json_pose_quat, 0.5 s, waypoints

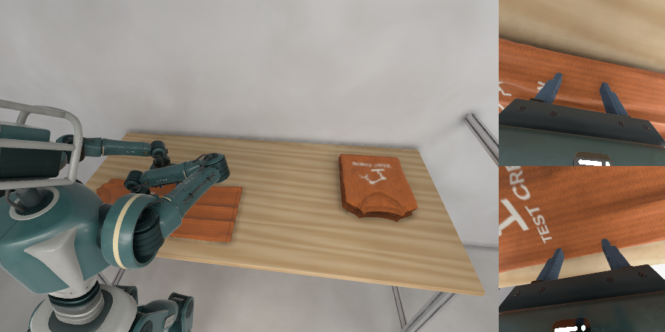R 312 -40 857, -1 -1 -100, 5 -100 1, 71. L 513 -34 839, 0 0 -100, 3 -100 0, 72. Base. Camera -308 -576 1751, 73 15 -67, 17 -99 -4
{"right": {"position": [0.312, -0.040, 0.857], "rotation": [0.003, 1.000, 0.024, -0.004], "gripper": 0.071}, "left": {"position": [0.513, -0.034, 0.839], "rotation": [0.001, -1.000, -0.013, 0.000], "gripper": 0.072}, "base": [0.000, 0.000, 0.000]}

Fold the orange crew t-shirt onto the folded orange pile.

{"right": {"position": [0.312, -0.038, 0.832], "rotation": [0.001, 1.000, 0.024, -0.004]}, "left": {"position": [0.513, -0.034, 0.831]}}
